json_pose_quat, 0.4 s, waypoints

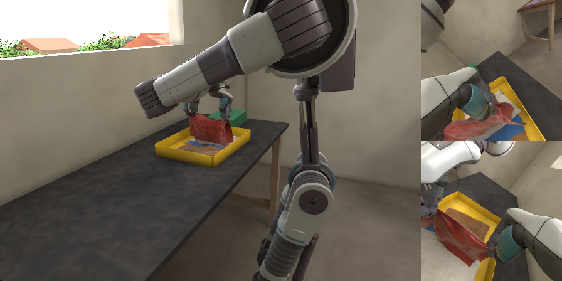R 524 -514 163, 0 1 -100, 24 97 1, 0, tips 18 43 152, 27 59 153, 6 63 153. L 335 -470 163, -1 0 -100, 24 97 0, 0, tips 20 -45 153, 30 -61 154, 6 -59 152. Base. Camera -16 906 565, 28 -90 -35, -96 -29 -3
{"right": {"position": [0.524, -0.514, 0.163], "rotation": [0.001, -0.119, -0.993, -0.005], "gripper": 0.000, "thumb": [0.018, 0.043, 0.152], "index": [0.027, 0.059, 0.153], "middle": [0.006, 0.063, 0.153]}, "left": {"position": [0.335, -0.470, 0.163], "rotation": [0.004, -0.121, -0.993, 0.000], "gripper": 0.000, "thumb": [0.020, -0.045, 0.153], "index": [0.030, -0.061, 0.154], "middle": [0.006, -0.059, 0.152]}, "base": [0.000, 0.000, 0.000]}

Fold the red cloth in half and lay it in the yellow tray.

{"right": {"position": [0.530, -0.487, 0.147], "thumb": [0.024, 0.063, 0.145], "index": [0.029, 0.045, 0.148], "middle": [0.006, 0.058, 0.150]}, "left": {"position": [0.341, -0.442, 0.147], "rotation": [0.004, -0.122, -0.993, 0.000], "thumb": [0.024, -0.068, 0.144], "index": [0.029, -0.045, 0.147], "middle": [0.006, -0.055, 0.150]}}
